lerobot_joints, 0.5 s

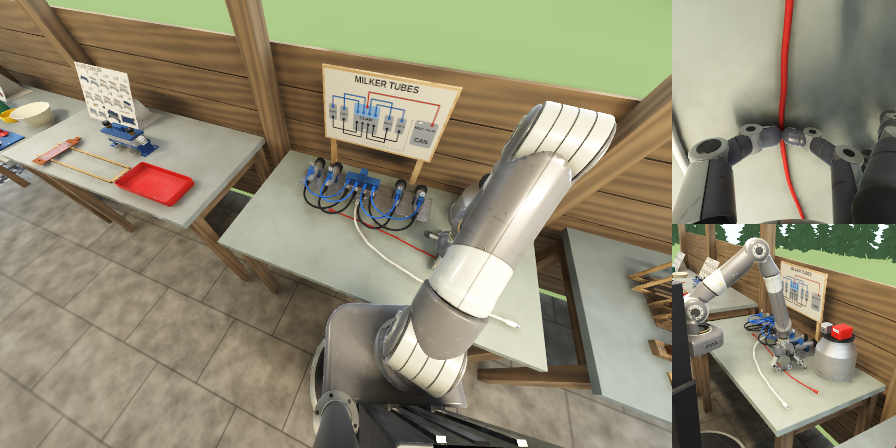R joints 31 43 -4 122 12 13 -23, 432 -255 5, 6 -3 -100, 87 -49 7, 0, tips 0 -15 158, 30 122 159, 0 7 161, -30 118 162. Torso joints 826. Base. Head 2 56. Camera 11 159 863, 56 2 -83, 3 -100 0
{"j1.pos": 31.0, "j2.pos": 42.6, "j3.pos": -4.0, "j4.pos": 122.3, "j5.pos": 12.1, "j6.pos": 13.4, "j7.pos": -23.2, "grip.pos": 0, "thumb_x.pos": 0.0, "thumb_y.pos": -14.9, "thumb_z.pos": 158.0, "index_x.pos": 30.3, "index_y.pos": 121.9, "index_z.pos": 159.2, "middle_x.pos": 0.0, "middle_y.pos": 7.4, "middle_z.pos": 160.6, "ring_x.pos": -30.3, "ring_y.pos": 118.4, "ring_z.pos": 162.5, "t1.pos": 825.6, "forward.pos": 0.0, "left.pos": 0.0, "turn_left.pos": 0.0, "pan.pos": 2.0, "tilt.pos": 56.0}

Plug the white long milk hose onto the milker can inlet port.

{"j1.pos": 29.9, "j2.pos": 38.2, "j3.pos": -5.5, "j4.pos": 123.6, "j5.pos": 10.6, "j6.pos": 17.1, "j7.pos": -23.5, "grip.pos": 0, "thumb_x.pos": 0.0, "thumb_y.pos": 3.7, "thumb_z.pos": 145.9, "index_x.pos": 30.3, "index_y.pos": 106.7, "index_z.pos": 169.8, "middle_x.pos": 0.0, "middle_y.pos": -22.0, "middle_z.pos": 137.7, "ring_x.pos": -30.3, "ring_y.pos": 108.8, "ring_z.pos": 170.0, "t1.pos": 825.6, "forward.pos": -0.1, "left.pos": 0.0, "turn_left.pos": 0.0, "pan.pos": 2.0, "tilt.pos": 55.9}
